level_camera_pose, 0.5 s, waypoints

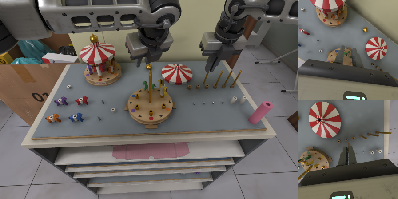R 210 303 421, -1 98 18, 100 0 5, 4. L -21 267 404, -22 87 45, 90 0 44, 23. Base. Head -2 48. Camera 432, 0 74 67, 100 0 0
R553576355499598518600500505004 L495567351478587545590500544023 B500500500 E500500

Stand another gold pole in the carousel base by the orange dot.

R523574336499598517600500505000 L471586334496586550600500508026 E499500
